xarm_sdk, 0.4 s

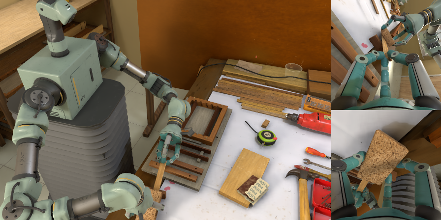R 451 -324 45, 1 40 -92, -100 1 -1, 56, tips 0 -53 146, 20 19 144, -20 19 143. L 474 -158 86, -1 -96 -29, 1 -29 96, 3, tips 0 12 146, 6 -6 145, -5 -6 145. Base. Camera 668 -801 911, -21 73 -65, 96 27 -1
right.set_servo_cartesian([451.3, -324.3, 45.2, -179.4, 23.6, -90.1])
right.set_gripper_position(337)
right.move_thumb(0.0, -53.0, 146.2)
right.move_index(19.8, 19.2, 143.6)
right.move_middle(-20.5, 19.1, 143.1)
left.set_servo_cartesian([473.5, -158.3, 86.3, 107.1, 0.5, -0.2])
left.set_gripper_position(16)
left.move_thumb(0.0, 11.9, 146.4)
left.move_index(6.0, -6.0, 144.5)
left.move_middle(-4.9, -5.9, 145.0)
base.move(0.0, 0.0, 0.0)

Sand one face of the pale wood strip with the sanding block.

right.set_servo_cartesian([453.2, -330.9, 40.9, -179.7, 23.4, -90.1])
right.set_gripper_position(248)
right.move_thumb(0.0, -30.9, 143.3)
right.move_index(12.5, 6.0, 139.4)
right.move_middle(-14.8, 7.1, 140.2)
left.set_servo_cartesian([473.6, -158.5, 85.9, 107.1, 0.6, -0.3])
left.set_gripper_position(0)
left.move_thumb(0.0, 0.9, 140.4)
left.move_index(-3.0, 2.0, 137.5)
left.move_middle(5.1, 3.1, 137.0)
base.move(0.0, -0.1, 0.0)
